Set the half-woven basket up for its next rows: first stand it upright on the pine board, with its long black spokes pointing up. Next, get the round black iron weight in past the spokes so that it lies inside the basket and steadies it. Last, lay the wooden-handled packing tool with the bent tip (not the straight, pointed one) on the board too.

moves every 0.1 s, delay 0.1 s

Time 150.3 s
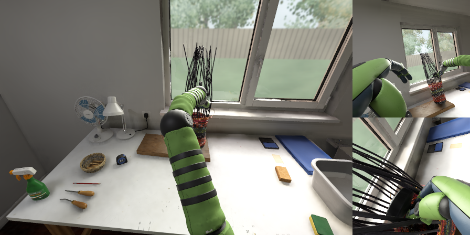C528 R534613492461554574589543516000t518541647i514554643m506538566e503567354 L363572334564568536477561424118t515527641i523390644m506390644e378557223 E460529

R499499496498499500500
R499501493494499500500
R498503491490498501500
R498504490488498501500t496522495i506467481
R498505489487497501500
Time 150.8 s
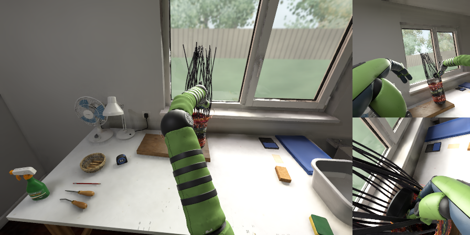C528 R534614490459560569589545513000t518541647i514554643m506538566e504568355 L363572334564568536477561424118t515527641i523390644m506390644e378557223 E460529

R498506489487497501500
R497506490487497501500
R498507490486497501500
R496507490486497501500
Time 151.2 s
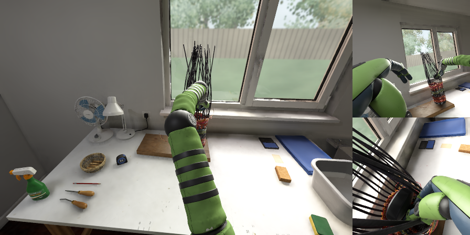C528 R533617486457570558588547509000t519541647i514554643m506538565e508570358 L363572334564568536477561424118t515527641i523390644m506390644e378557223 E460529

R496508491487497501500
R494509491488496501500
R492511491488496501500
R489513491488496502500t493522495
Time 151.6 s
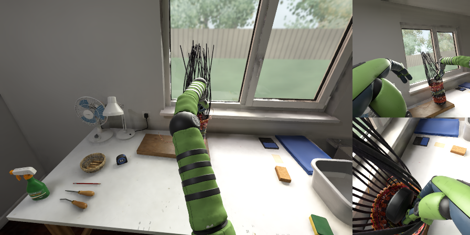C528 R531620482455577545588548504000t520541647i514554643m506538564e511574362 L363572334564568536477561424118t515527641i523390644m506390644e378557224 E460529

R486515492489496502500
R485517493490495502500
R484517493490495502500
R484516493490495501500
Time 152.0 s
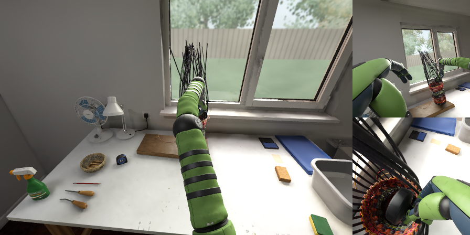C528 R527624479453582532587550501000t519542647i514554643m507538565e513579365 L363572334564568536477561424118t515527641i523390644m506390644e378557224 E460529

R486513492491495501500
R487511492492495501500
R490508493493496501500
R493506495
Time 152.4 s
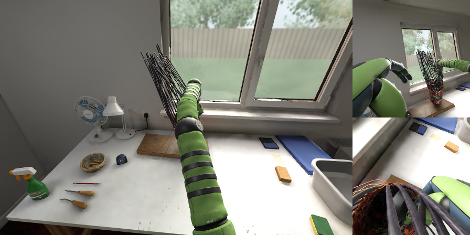C528 R522629476451585521587550500000t518542647i514554643m506537565e515583368 L363572334564568536477561424118t515527641i523390644m506390644e378557223 E460529

R496503497497499501500
hold
hold
hold
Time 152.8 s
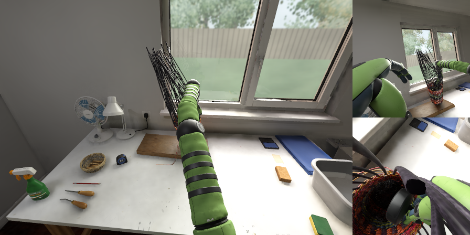C528 R520631475450585517586551499000t518542647i514554643m506537565e516585369 L363572334564568536477561424118t515527641i523390644m506390644e378557223 E460529

R501498498
hold
hold
hold
